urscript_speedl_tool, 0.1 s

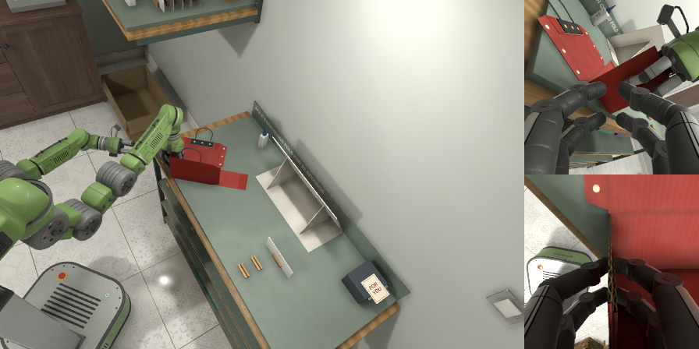R -201 1215 882, -1 99 -12, 100 0 -10, 0, tips 18 -6 145, 18 5 146, -18 5 146, -18 -8 146. L -331 1216 933, 99 12 -1, 9 -83 -54, 11, tips 18 13 147, 18 -13 147, -18 -13 147, -18 13 147. Base. Camera 2108, 12 81 57, 99 -15 0

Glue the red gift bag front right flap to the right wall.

speedl(in_tool([-0.058, 0.003, 0.005, -0.09, -0.02, -0.83]), a=5) # right
rq_move(255) # right
set_thumb([0.000, 0.000, 0.000]) # right
set_index([0.000, 0.000, 0.000]) # right
set_middle([0.000, 0.000, 0.000]) # right
set_ring([0.000, 0.000, 0.000]) # right
speedl(in_tool([0.000, 0.000, 0.000, 0.00, 0.00, 0.00]), a=5) # left
rq_move(233) # left
set_thumb([0.000, 0.000, 0.000]) # left
set_index([0.000, 0.000, 0.000]) # left
set_middle([0.000, 0.000, 0.000]) # left
set_ring([0.000, 0.000, 0.000]) # left
set_base([0.000, 0.000, 0.00])
